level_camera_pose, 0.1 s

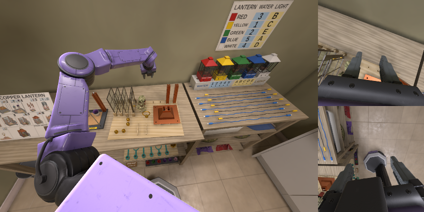R 612 295 79, 0 100 0, 32 0 -95, 94. L -81 448 659, -12 89 44, 96 -1 27, 45. Base. Head 26 50. Camera 694, 0 77 64, 100 0 0
R653574270500600500532500405094 L480612415488589544596499527045 B500500500 E500500

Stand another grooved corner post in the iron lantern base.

B485501439
